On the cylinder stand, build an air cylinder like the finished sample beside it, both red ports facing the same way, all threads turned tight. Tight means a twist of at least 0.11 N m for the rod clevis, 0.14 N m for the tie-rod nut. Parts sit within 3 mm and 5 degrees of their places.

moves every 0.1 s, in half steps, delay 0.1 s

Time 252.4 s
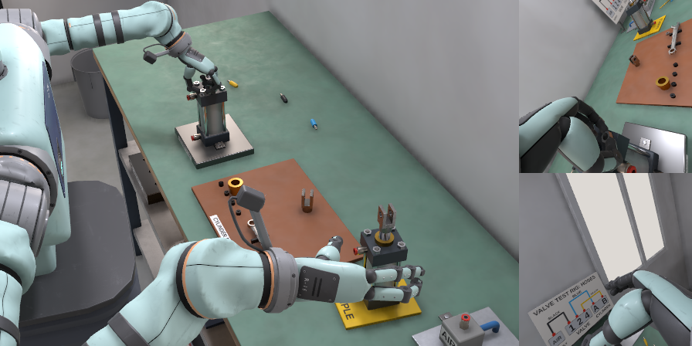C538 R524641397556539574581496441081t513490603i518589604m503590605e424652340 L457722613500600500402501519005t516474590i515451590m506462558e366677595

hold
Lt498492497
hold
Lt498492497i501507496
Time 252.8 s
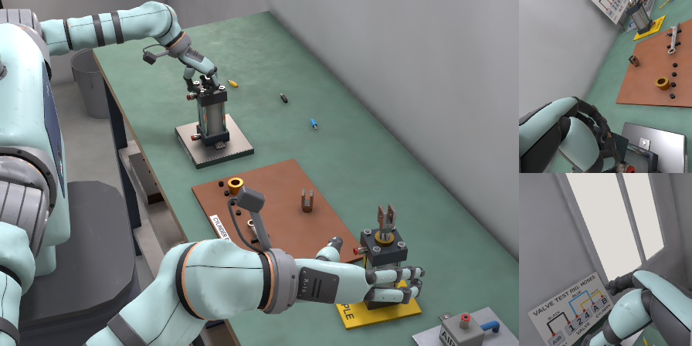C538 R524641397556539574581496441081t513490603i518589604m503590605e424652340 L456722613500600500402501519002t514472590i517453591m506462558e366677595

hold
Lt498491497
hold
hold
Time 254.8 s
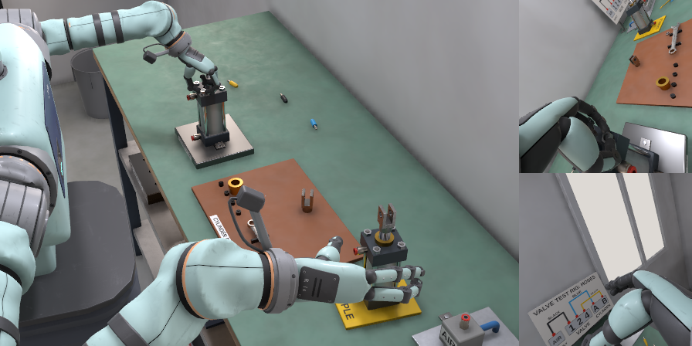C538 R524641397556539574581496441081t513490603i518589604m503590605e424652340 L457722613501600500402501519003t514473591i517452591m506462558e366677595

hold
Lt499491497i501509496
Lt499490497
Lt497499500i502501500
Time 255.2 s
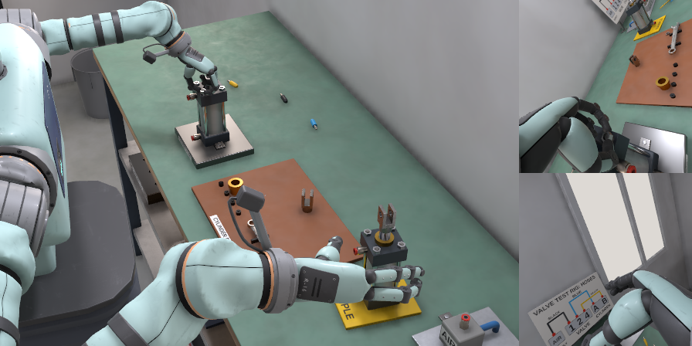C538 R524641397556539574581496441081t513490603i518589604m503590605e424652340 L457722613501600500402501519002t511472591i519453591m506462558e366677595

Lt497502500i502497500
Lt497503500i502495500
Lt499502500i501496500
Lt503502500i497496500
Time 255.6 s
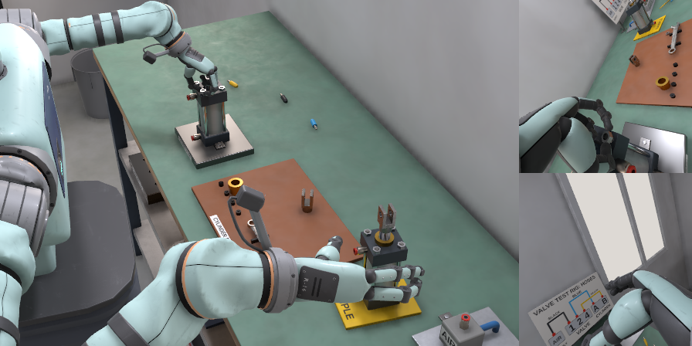C538 R524641397556539574581496441081t513490603i518589604m503590605e424652340 L457722613500600500402501519004t506474591i523451591m506462558e366677595

Lt508502500i494497500
Lt509502500i492498500
Lt507500499i495500499
Lt503496499i498505499
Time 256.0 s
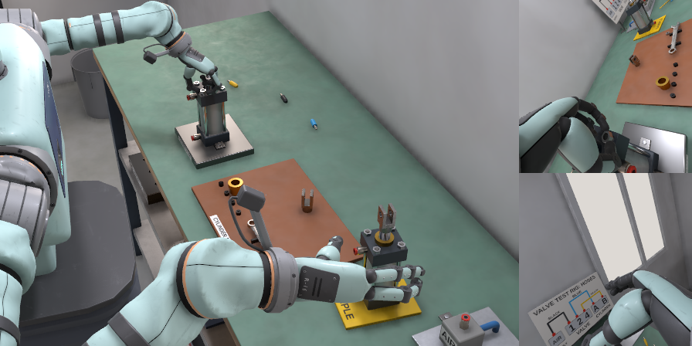C538 R524641397556539574581496441081t513490603i518589604m503590605e424652340 L457723613500600500402501519008t514476591i516448591m506462558e366677595

Lt501492498i501509498
Lt500490497i501510497
Lt498492498
hold
Lt498492497i502508496
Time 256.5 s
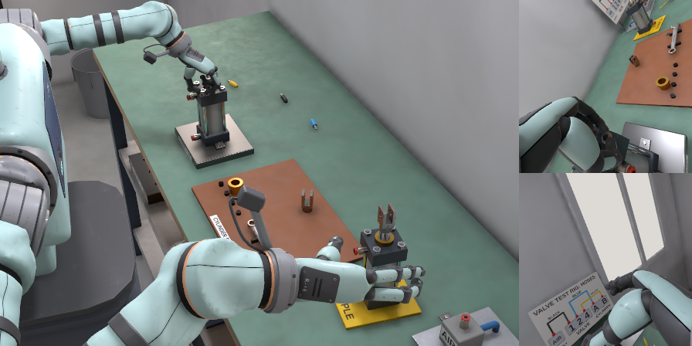C538 R524641397556539574581496441081t513490603i518589604m503590605e424652340 L457722613500600500402500519003t516473591i515452591m506462558e366677595

hold
Lt498492496
Lt498492497
Lt498491497i501507496
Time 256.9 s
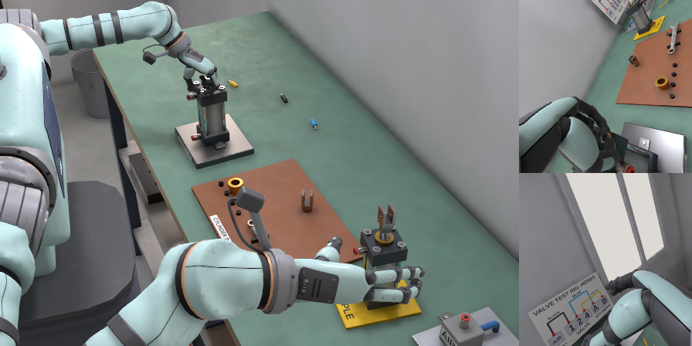C538 R524641397556539574581496441081t513490603i518589604m503590605e424652340 L456722613500600500402500519002t514472591i517453591m506462558e366677595

hold
hold
Lt496501500i504499500
Lt495503500i505496500
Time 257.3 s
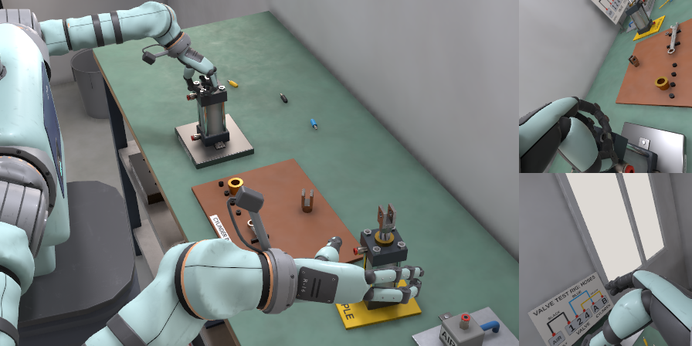C538 R524641397556539574581496441081t513490603i518589604m503590605e424652340 L456722613501600500402501519001t511471591i519454591m506462558e366677595

hold
Lt500502499i500496500
Lt506502499i495496500
Lt509502500i492497500
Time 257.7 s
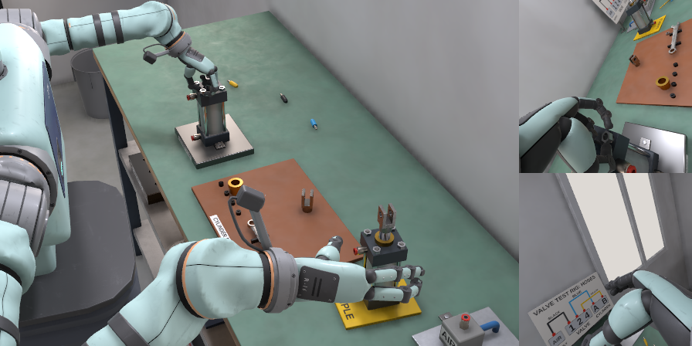C538 R524641397556539574581496441081t513490603i518589604m503590605e424652340 L457723613500600500402501519006t507474591i524450591m506462558e366677595

Li493499500
Lt504498499i496503499
Lt502494498i500508498
Lt501490497i502510497
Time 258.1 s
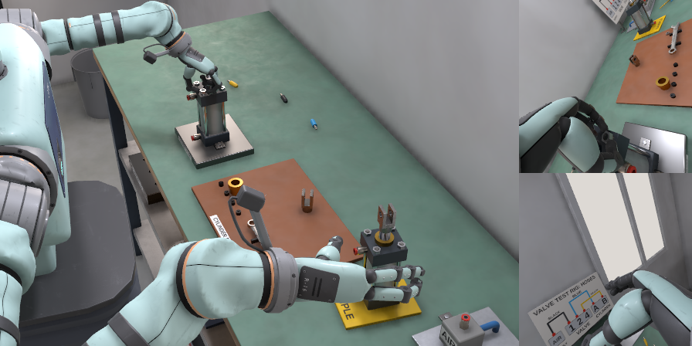C538 R524641397556539574581496441081t513490603i518589604m503590605e424652340 L457722613500600500402501519008t515476590i515448591m506462558e366677595

Lt499491498i502509497
Lt498492498i501508497
hold
Lt498492497
hold
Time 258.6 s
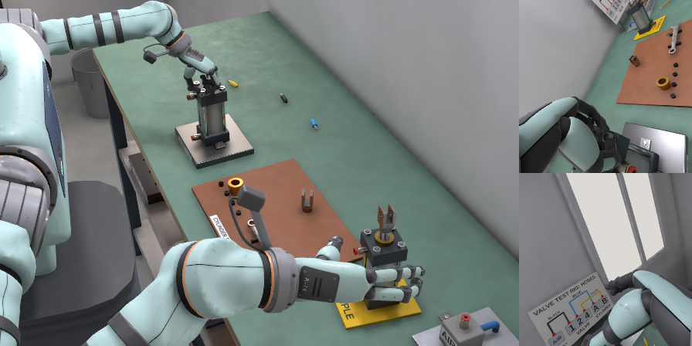C538 R524641397556539574581496441081t513490603i518589604m503590605e424652340 L457722613501600500402501519004t515473591i516452591m506462558e366677595

Lt498491496i502508495
Li502509496
Lt499490496
Lt500490497
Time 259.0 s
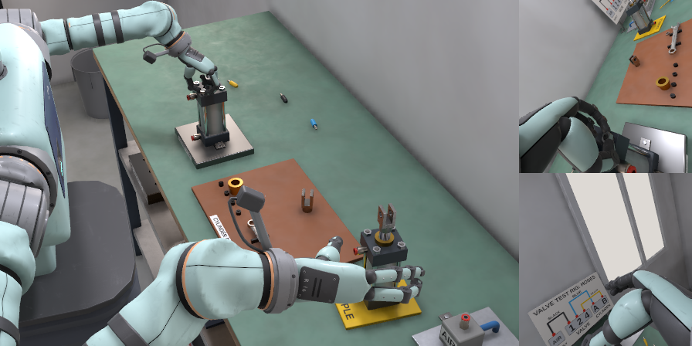C538 R524641397556539574581496441081t513490603i518589604m503590605e424652340 L457722613501600500402501519003t513473591i518452591m506462558e366677595

Lt497499500i502501500
Lt496502500i504498500
Li505497499
Lt500502499i502496499
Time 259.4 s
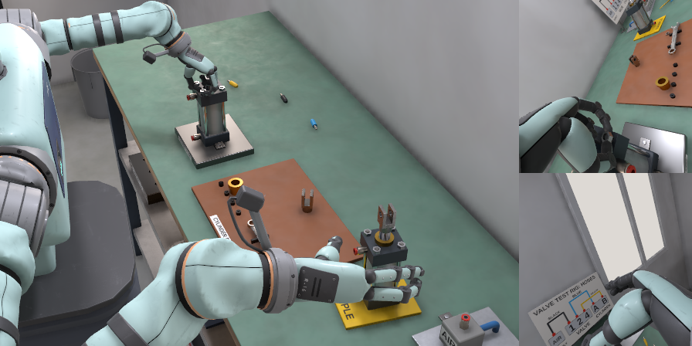C538 R524641397556539574581496441081t513490603i518589604m503590605e424652340 L456722613501600500402501519002t509472591i521454591m506462558e366677595

Lt504502500i496496500
Lt508503499i492496500
Lt508502500i492498500
Lt506500500i496501500
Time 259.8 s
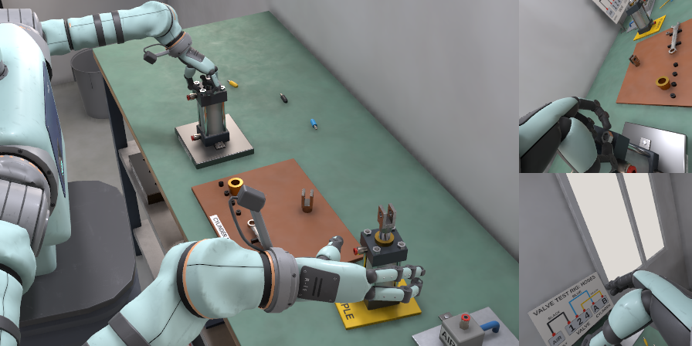C538 R524641397556539574581496441081t513490603i518589604m503590605e424652340 L457723613500600500402500519007t510475590i520448591m506462558e366677595

Lt503495499i499506499
Lt501491498i501510498
Lt498491497i501510496
hold
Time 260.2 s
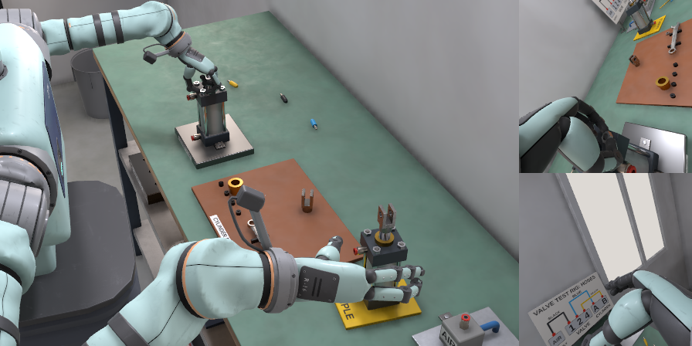C538 R524641397556539574581496441081t513490603i518589604m503590605e424652340 L457722613500600500402501519005t516474590i516451591m506462558e366677595

hold
Lt499492497i502507496
Lt498492497
Li502508496
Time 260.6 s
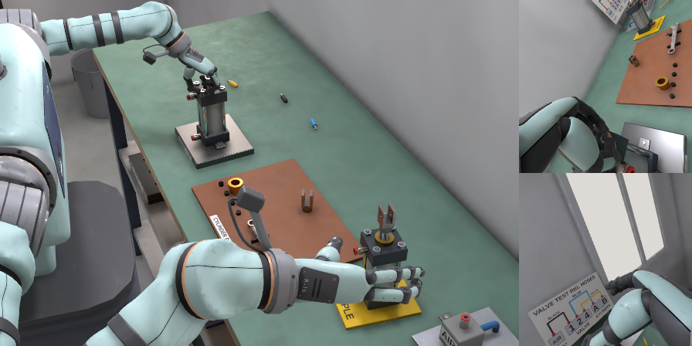C538 R524641397556539574581496441081t513490603i518589604m503590605e424652340 L457723613500600500402500519003t515472590i516452591m506462558e366677595

Lt498492497
Lt498491497
Li501507496
Lt496499500i503501500
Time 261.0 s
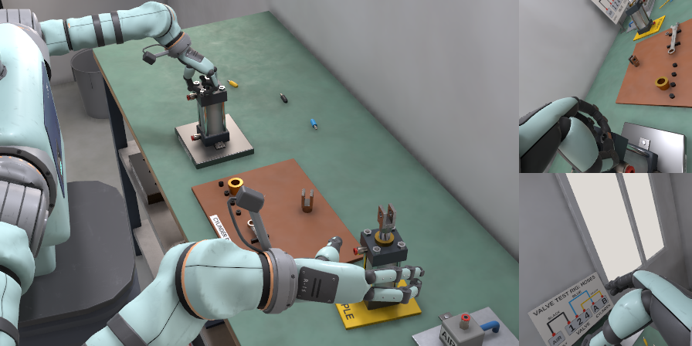C538 R524641397556539574581496441081t513490603i518589604m503590605e424652340 L456723613500600500402501519002t512472591i518454591m506462558e366677595

Lt496501500i504498500
Lt496503500i504496500
Li502496500
Lt502502499i498496500
